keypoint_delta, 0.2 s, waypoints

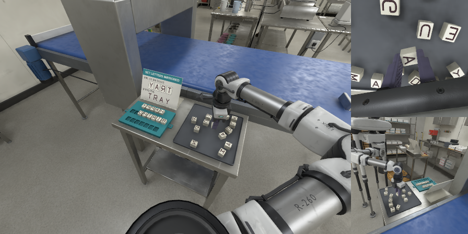R 179 508 451, 0 100 1, 11 -1 99, 25. Base. Head 2 46. Camera 559, 0 72 70, 100 0 0

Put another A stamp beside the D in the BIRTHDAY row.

R483491506502500523498501474 B500500500
